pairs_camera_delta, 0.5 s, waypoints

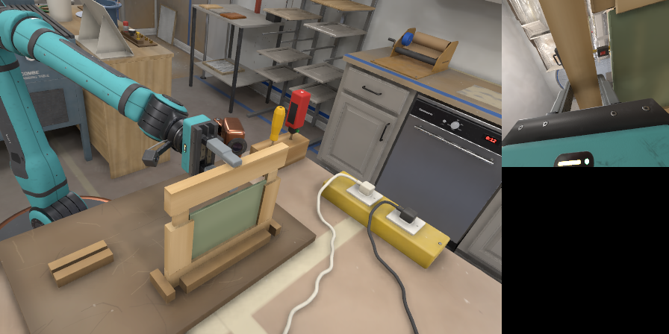R -34 11 592, 67 51 -54, -15 81 57, 44. Camera 584, 15 -81 -57

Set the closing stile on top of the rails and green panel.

position x=-1 y=+10 z=+7 grip=-10
